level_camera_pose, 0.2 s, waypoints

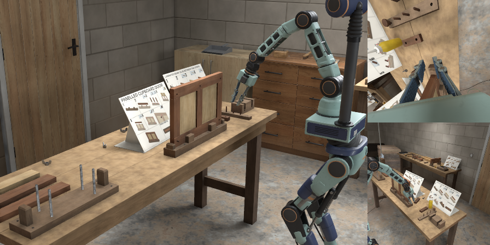R 306 751 2656, -36 92 14, 78 38 -50, 28. Base. Camera 905, 0 32 95, 100 0 0
R576688914464592514578538450028 B500500500

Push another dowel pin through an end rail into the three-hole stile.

R580689926475596510580526446028
